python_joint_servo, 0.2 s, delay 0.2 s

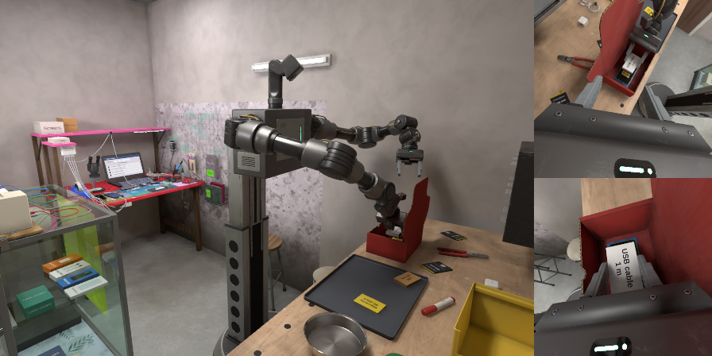R joints 81 -3 -121 70 -14 10 -97, 549 163 85, 3 70 -71, 100 -5 0, 50. L joints 63 61 -42 94 -81 20 -131, 540 347 286, 20 -68 -71, -96 -29 0, 70. Torso joints 876. Base. Camera 824 -1093 571, -58 78 -23, 80 60 0
right.servo_j([1.421, -0.044, -2.116, 1.213, -0.238, 0.175, -1.693])
right.gripper.move(0.050)
left.servo_j([1.092, 1.067, -0.734, 1.639, -1.417, 0.346, -2.288])
left.gripper.move(0.070)
torso.move(0.876)
base.move(0.000, 0.000, 0.000)

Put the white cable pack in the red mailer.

right.servo_j([1.321, -0.104, -2.141, 1.064, -0.201, 0.206, -1.738])
right.gripper.move(0.063)
left.servo_j([1.091, 1.068, -0.733, 1.639, -1.415, 0.348, -2.290])
